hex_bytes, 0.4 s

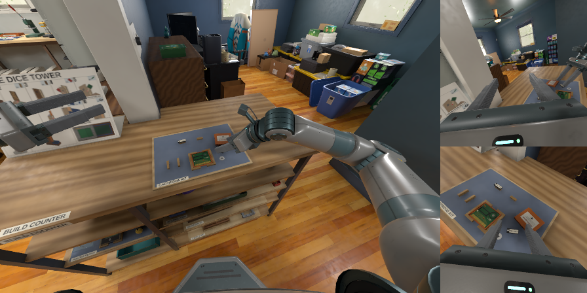R 17 424 424, -53 73 43, 63 0 78, 66. L -362 206 370, 56 7 82, 81 12 -57, 88. Camera 471, 0 72 70, 100 0 0

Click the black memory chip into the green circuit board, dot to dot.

7FE7FD7FF7EF7F18147C88048067FF8018008004F8
